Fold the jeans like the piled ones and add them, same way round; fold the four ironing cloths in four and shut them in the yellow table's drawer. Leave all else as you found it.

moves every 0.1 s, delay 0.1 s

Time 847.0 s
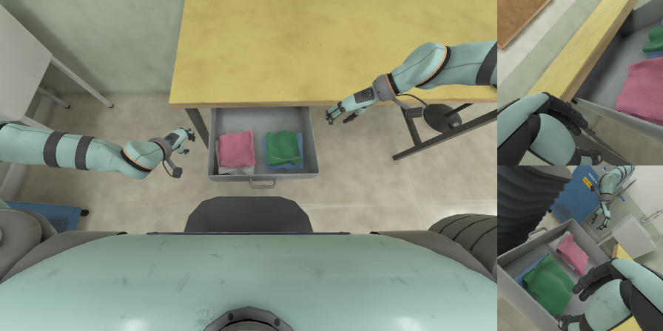C572 R567610322500600500400500499031t513517604i517561605m503561605e619521276 L447630311506598517467518407030t513482605i518440605m503439605e375549275 E500563

hold
hold
R498498500
hold
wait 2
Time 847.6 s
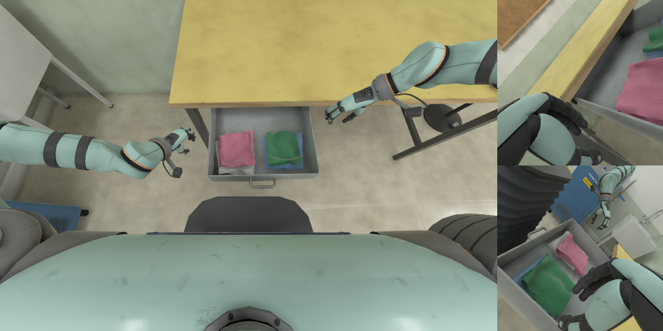C572 R567610323500600500400500499031t513517604i517561605m503561605e618520276 L447630311506598517467518407030t513482605i518440605m503439605e375549275 E500563

L498499492502502499500t500495500i500504500m500505500
L497499485504505498500
L496500481506506498500t500495500i500504500m500505500
L497502480506507497500t500495500i500504500m500506500
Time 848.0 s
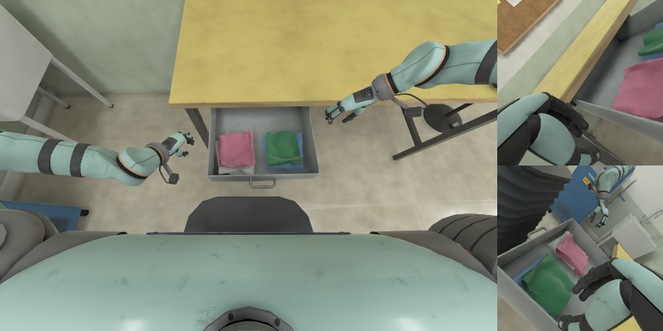C572 R567610323500600500400500499031t513517604i517561605m503561605e618520276 L447630307508598521463522410023t513479605i518443605m503443605e373549271 E500563

L497503479507507497500t500496500i500504500m500505500
R500499499 L497504478507508497500t500496500i500504500m500506500
L498504478507508496500t500495500i500505500m500506500e494504486
L499505477507508495500t500495500i500505500m500506500e496505488
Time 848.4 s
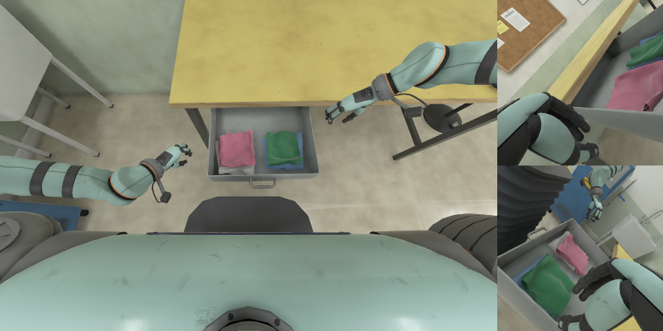C572 R567610323500600500400500499031t513517604i517561605m503561605e618520276 L446631298516594529455533417013t513474605i518447605m503449606e370552263 E500563

L500506477507509495500t500495500i500505500m500506500
L501507477507509495500t500495500i500505500m500506500
L505509476507509495500t500495500i500505500
L509511476507510495500t500495500i500505500
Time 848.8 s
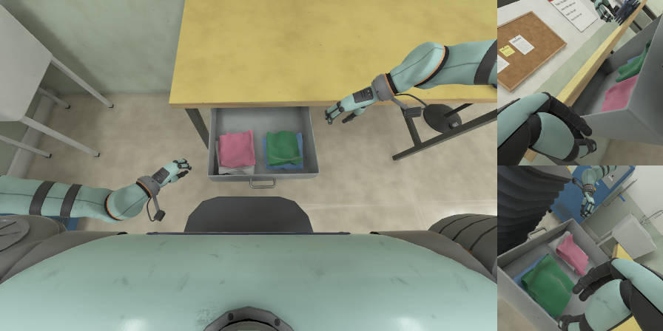C572 R567610323500600500400500499031t513517604i517561605m503561605e618521276 L446635289527589537447545428001t513468605i518453605m503456606e368555258 E500563

L514514478507510494500t500498499m500502499
L517515481507509494500t500490496i499506497m500504498
L520516487506508494500t502479490i499514493m501507496e511529508
L522517494505507494500t503476488i499515492m501508495e514529512
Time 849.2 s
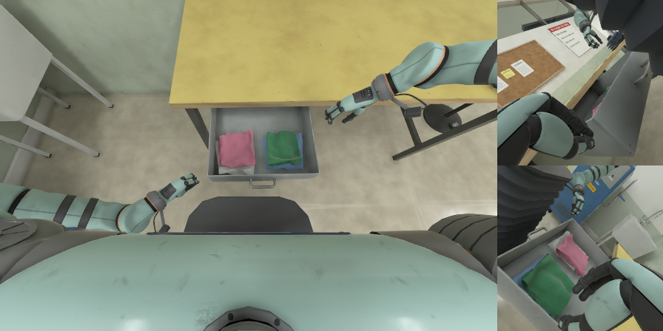C572 R567610323500600500400500499031t513517604i517561605m503561605e618521276 L453641280540582541443557441000t513464604i517457605m503459605e370565256 E500563

L523516498504506495500t502486494i500510496m501504498
L523514499504505496500t501495498i503504499m499500500
L523513499503504497500t501500500i502501500m499499501
L522511499502503498500
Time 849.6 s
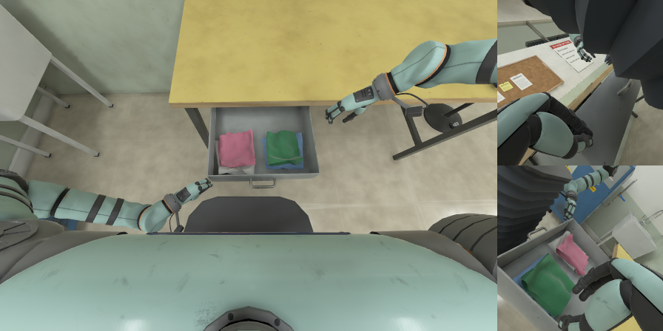C572 R567609322500600500400500499031t513517604i517561605m503561605e618520276 L464648279550576542443565451000t513463603i517456605m504460605e376578260 E500563

L520510499502502498500
L516508499501502498500t500499499
L509504499
L503500500
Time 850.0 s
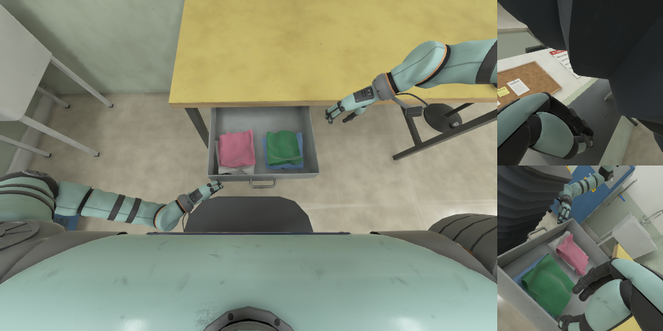C572 R567609322500600500400500499031t513517604i517561605m503561605e618520276 L472653279553573542443568454000t513464604i518456605m503459605e382586262 E500563

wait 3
Lt500498499
hold
L499499500t500497500
hold
Li499503499
L500499499
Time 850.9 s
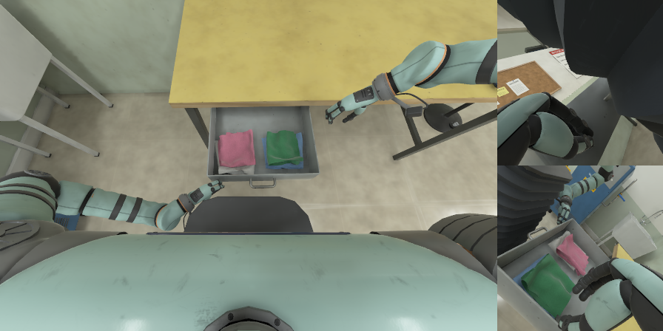C572 R567609322500600500400500499031t513517604i517561605m503561605e618520276 L472653279553573542443568454000t513464604i517456605m503459605e383587262 E500563

hold
L500499501i500503499
L500499504
L500499506501500500500
L500499508
L499499509e503497507
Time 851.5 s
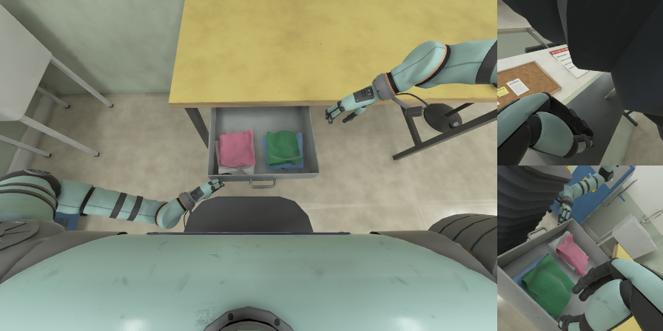C572 R567609322500600500400500499031t513517604i517561605m503561605e618520276 L472653281553573543443568454000t513464604i518456605m503459605e383586263 E500563

L499499511m500499500e503497508
L500499513500499499500e502498506
L499499514e502499505
L499499514501499499500e502499506
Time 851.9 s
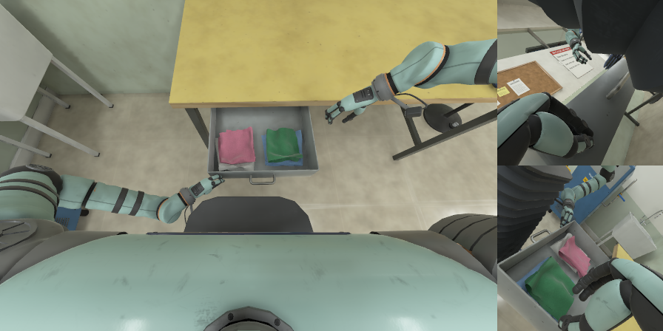C572 R567610323500600500400500499031t513517604i517561605m503561605e618521276 L472653286554573543443569454000t513464604i518456605m504461604e384586265 E500563

L500499515
L500499516500498499500
L499499516500498499500
L499499517501498499500
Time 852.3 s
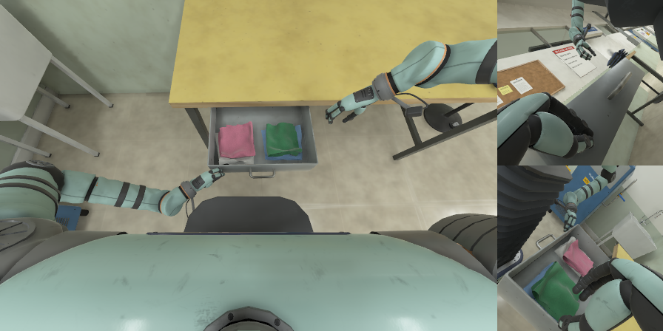C572 R567609323500600500400500499031t513517604i517561605m503561605e618520276 L472653292554572544445570454000t513464604i518456605m504461604e385585267 E500563

L500499518
L500499518502498499500
L499499519502497499500
L500499519502496498500
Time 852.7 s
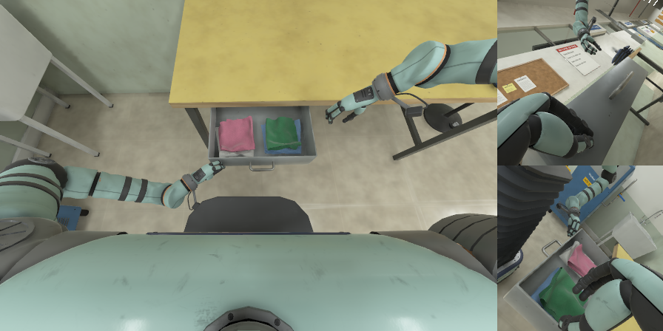C572 R567609323500600500400500499031t513517604i517561605m503561605e618520276 L472653299554570547447571454000t513464604i518456605m504461604e386586269 E500563

L500499519502495498500
L499499519502495498500
L500499520502494498500e508505504
L500499520503493498500
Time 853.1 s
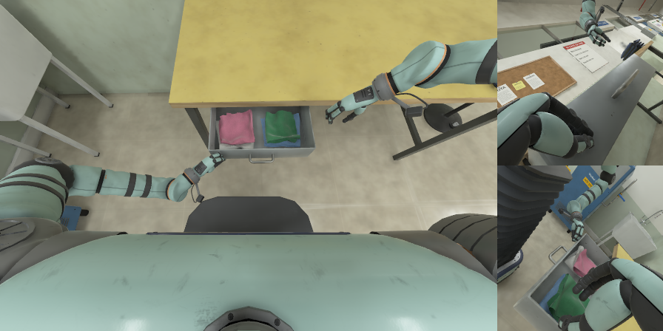C572 R567609323500600500400500499031t513517604i517561605m503561605e618520276 L472653307553567552452574453000t513464604i518456605m504461604e388587269 E500563

L500500520503493497500
L500500520503493497500
L499500519503493498500
L500500519503493498500
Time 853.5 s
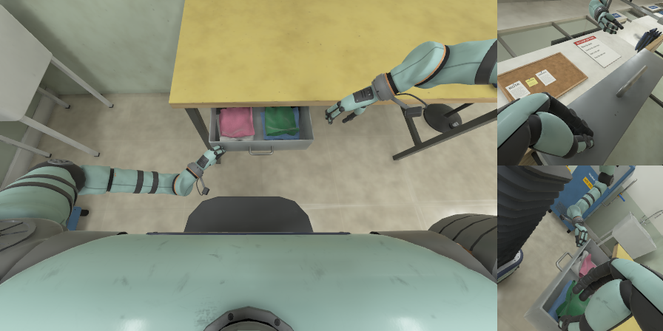C572 R567610323500600500400500499031t513517604i517561605m503561605e618521276 L472654316550563560460578452000t513464604i518456605m504461604e391591270 E500563

L500499520503493498500
L500499520502493498500
L499500519502493498500
L499500519503494498500
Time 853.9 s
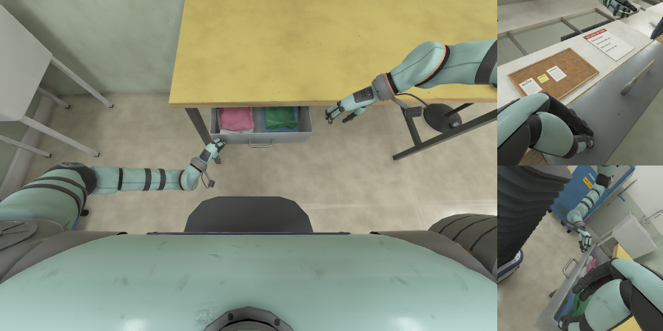C572 R567610323500600500400500499031t513517604i517561605m503561605e618520276 L472654324545559567467581451000t513464604i518456605m504461604e395595269 E500563

L500500519503494498500e512506505
L500499518502494499500
L500499518502494499500
L500500518502494499500
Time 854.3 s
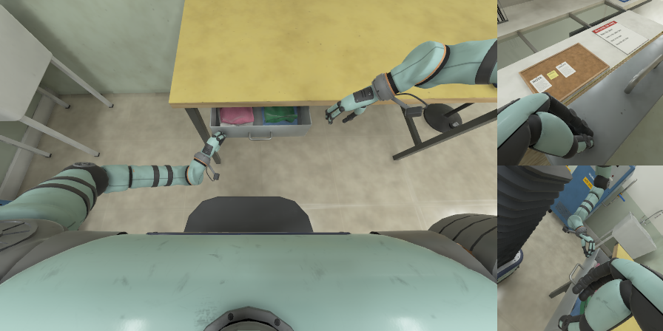C572 R567609323500600500400500499031t513517604i517561605m503561605e618520276 L472654332540555573474584452000t513464604i518456605m504461604e400598271 E500563

L500500517502494499500
L500500516502495499500
L500500515502495499500
L500499515502495499500
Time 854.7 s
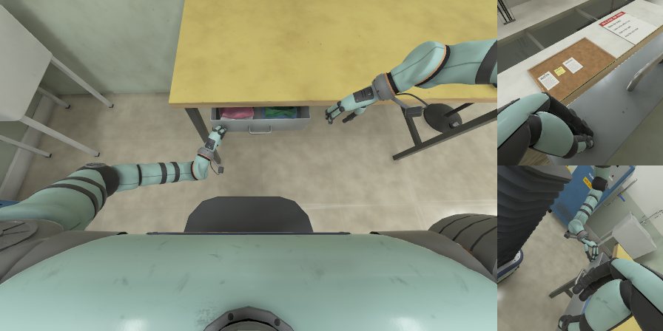C572 R567609323500600500400500499031t513517604i517561605m503561605e618520276 L473654340535552578479586453000t513464604i518456605m504461604e405601271 E500563

L499499514502495499500
L500499513502495499500t500497499
L500499513502495499500
L500500512502496499500
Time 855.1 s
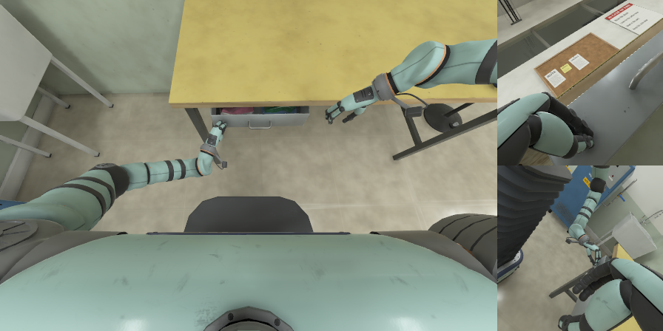C572 R567609323500600500400500499031t513517604i517561605m503561605e618520276 L473654346529549582484587454000t513464604i518456605m504462603e410603272 E500563

L500500511501496500500
L499499510501497500500
L499499508501497499500
L499499506
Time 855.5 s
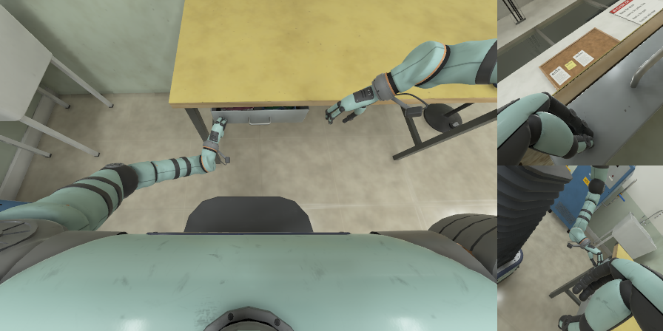C572 R567609323500600500400500499031t513517604i517561605m503561605e618520276 L473654350525546585487589455000t513464604i518456605m504461603e414604273 E500563

L499499503501499500500
hold
hold
hold
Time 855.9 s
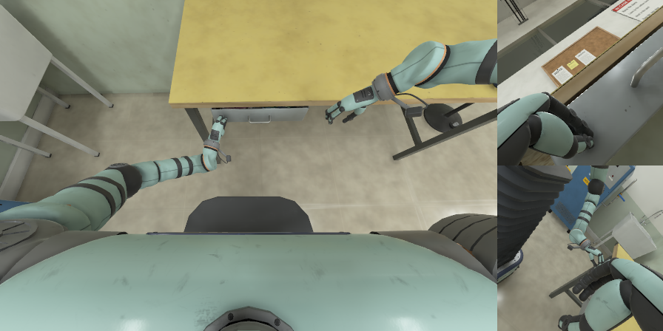C572 R567609322500600500400500499031t513517604i517561605m503561605e618520276 L473654352524545586488589456000t513464604i518457605m504461604e416605273 E500563

L499498503
L499498505
L499499506t500497499i500501499
L499499505
L499499505
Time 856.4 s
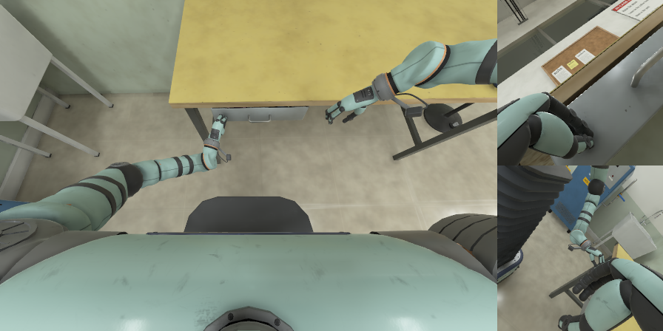C572 R567609323500600500400500499031t513517604i517561605m503561605e618520276 L473654353524545586488589456000t513465604i518457605m504461604e417605273 E500563

L499499506
L499498506
L499498505
L499499505
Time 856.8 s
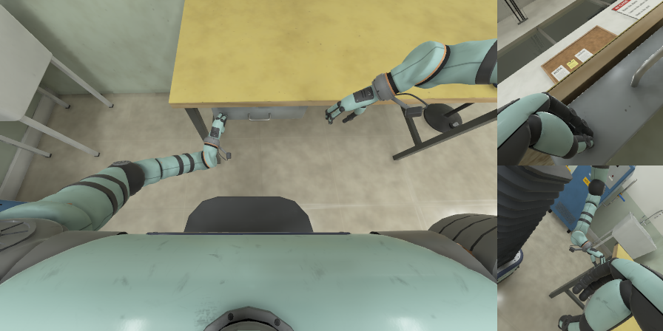C572 R567609323500600500400500499031t513517604i517561605m503561605e618520276 L473654355524545586488589456000t513464604i518456605m504461603e418605274 E500563

L499499505
L499498505
L499498506
L499499506
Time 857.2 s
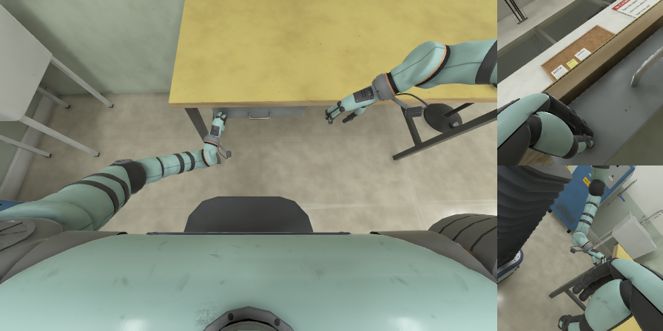C572 R567609323500600500400500499031t513517604i517561605m503561605e618520276 L473654357524545586488589456000t513464604i518456605m504462603e419604275 E500563

L499499505
L499499505
L499499507
L499499500t500497499
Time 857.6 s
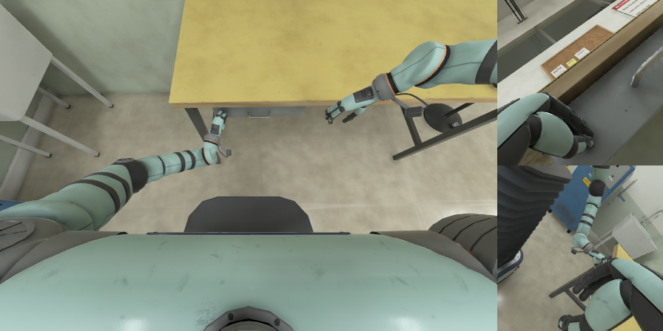C572 R567609323500600500400500499031t513517604i517561605m503561605e618520276 L473654359524545586488589456000t513465604i518457604m504462603e420604276 E500563

hold
Li500501500
hold
hold
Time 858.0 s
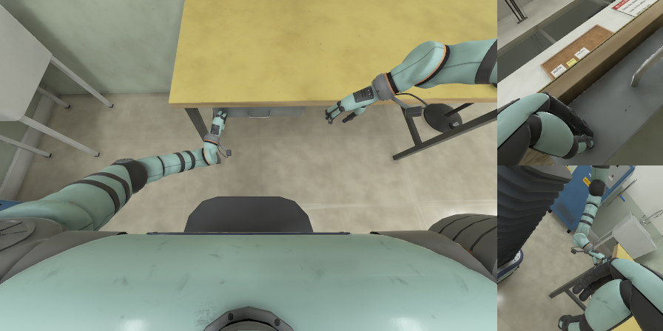C572 R567610323500600500400500499031t513517604i517561605m503561605e618520276 L473654358524545586488589456000t513465604i518457605m504462603e419604275 E500563

hold
R500498498t500499500i500502500m500502500 L499498494
R500497497t500493500i500507500m500507500 L498498487499500500500t499506501i500493502m500490504
R500496495t500487500i500513500m500513500 L498498482t499527503i501474504m499470505
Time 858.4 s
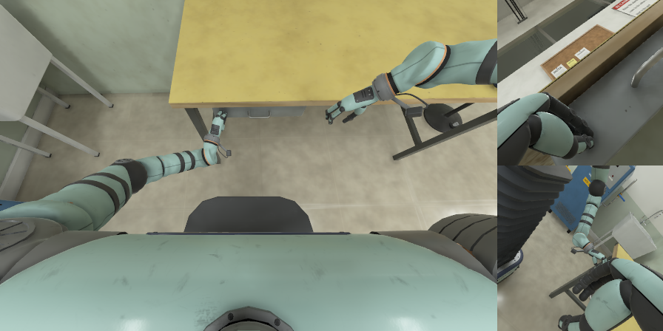C572 R567609322500600500400500499031t513517604i517561605m503561605e618520275 L472654357524545586488589456000t513464604i518456605m504460604e419604275 E500563

R500496494t500483500i500517500m500517500 L497498479499500501500t500540501i502461501m499455502
R500496494t500481500i500518500m500518500 L496497478499500501500t500541498i499465498m500463499
R501496495t500482499i500516499m500517500 L496497478498500500500i499476495
R501496494 L495497478497500500500t500513497i498488497m501489497
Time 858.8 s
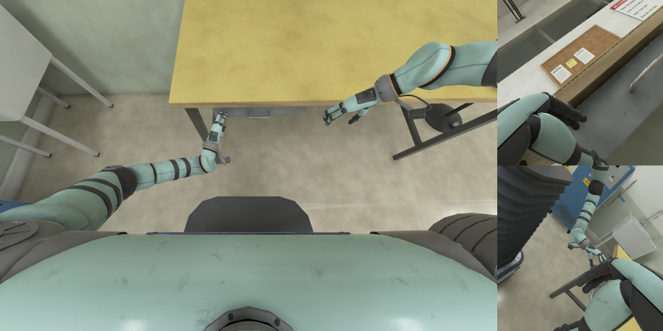C572 R567608320500600500400500499065t512501605i518579606m503578606e619520274 L471654349523548585487588454063t512498606i519423608m503421608e412605270 E500563

R501495493i500505499 L494496477497501501500
R501494493e505501492 L493495477497501502500
R501495493e505504493 L491493477496501502500e480492493
R502495493 L490491478494501501500e477489494
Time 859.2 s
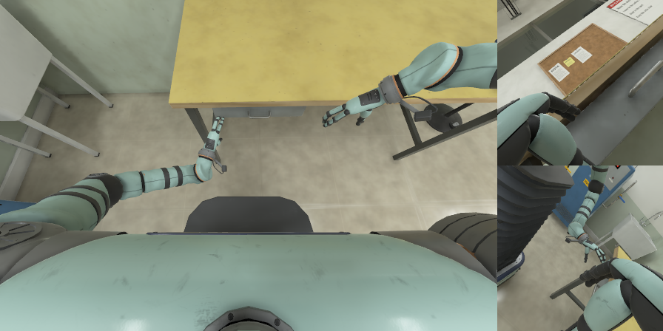C572 R568607318500600500400500499081t512490603i518588605m503589606e621519271 L469653339523552582486585450081t512511603i518411604m504411605e404604265 E500563

R502495493 L489489480493501502500e477488493
R502495493500501500500 L487488481493501502500e477485493
R502494493 L487487482493501502500
R502494493 L487487483492501503500
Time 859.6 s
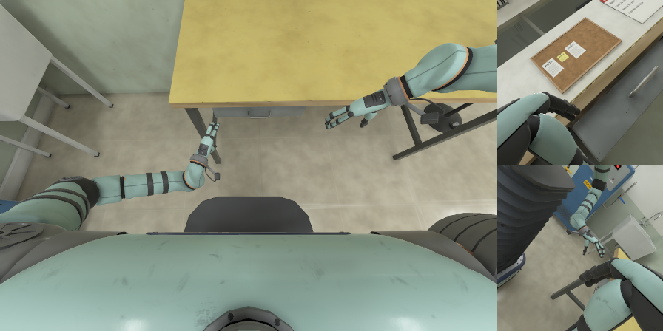C572 R569605315500600500400500500081t512489603i518588605m503589605e623519267 L464649329522561576482579441081t512511603i518411604m504411605e393598262 E500563

R502495493500501500500 L487486485491502503500
R502495494e504503492 L486485487492502502500
R502495494e504503492 L487486488492502502500
R502496494500501500500e504502492 L488486489492502503500
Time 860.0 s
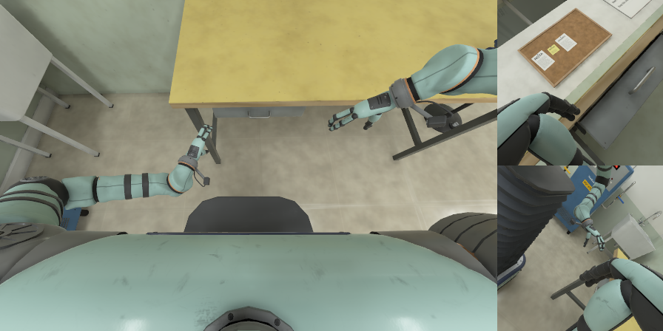C572 R570603313500600500400500501081t512489603i518588605m503589605e624519263 L458644322521572567478570432081t512511603i518411604m504411605e383589259 E500563

R502496495 L488486490492501503500
R502496495 L488488491493501502500
R502496495500501500500 L490489493494501501500
L494493496496501501500
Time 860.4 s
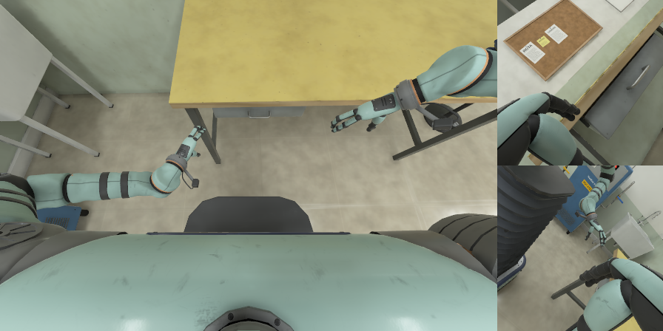C572 R571602311500600500400500502081t512489603i518588605m503589605e626520260 L453639318519580557474560424081t512511603i518411604m504411605e376579259 E500563

L498497498
hold
hold
E498498
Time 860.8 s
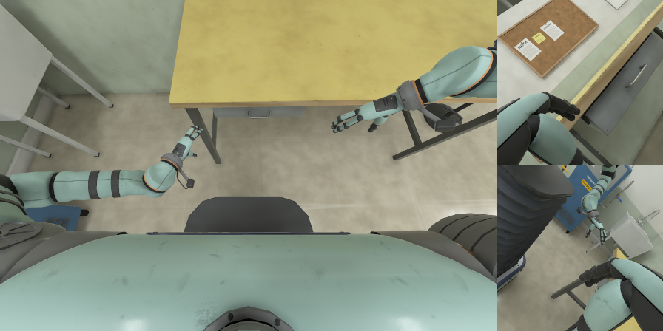C572 R572602310500600500400500503081t512489603i518588605m503589605e626520259 L452637316519582554472557422081t512511603i518411604m504411605e375576258 E500563

E482485
E453463
E420437
E395417
